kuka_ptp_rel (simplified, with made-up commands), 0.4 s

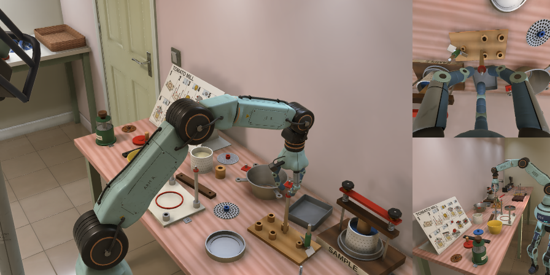R joints 69 38 67 7 73 -74, 217 -566 202, 0 0 -100, 100 4 0, 30, tips 0 -23 146, 20 12 147, -20 11 147. Torso joints 293. Base. Camera -914 -175 1043, 87 -9 -49, -11 -99 0

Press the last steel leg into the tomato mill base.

PTP_REL {A1 -0.53, A2 2.76, A3 4.87, A4 0.34, A5 -7.65, A6 -0.44}
GRIP(30.0)
